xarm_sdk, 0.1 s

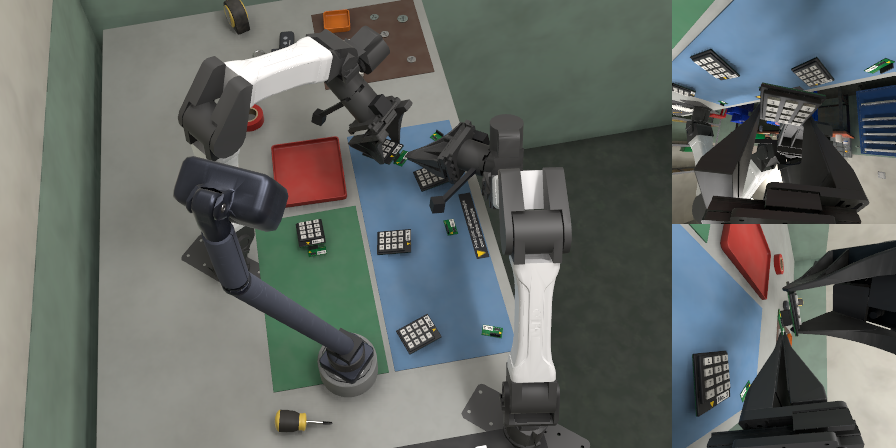R 389 101 95, 5 98 -19, -7 19 98, 1. L 375 147 105, 2 -66 -75, 100 -4 7, 50. Camera -444 -389 1316, 43 36 -83, 54 -84 -8
right.set_servo_cartesian([389.4, 100.8, 95.1, 101.0, 4.5, 177.8])
right.set_gripper_position(6)
left.set_servo_cartesian([374.9, 146.6, 104.6, 174.9, 41.3, 84.2])
left.set_gripper_position(564)

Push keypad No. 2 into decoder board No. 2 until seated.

right.set_servo_cartesian([389.5, 100.8, 95.2, 101.0, 4.5, 177.7])
right.set_gripper_position(164)
left.set_servo_cartesian([375.0, 146.5, 104.7, 174.8, 41.4, 84.2])
left.set_gripper_position(451)
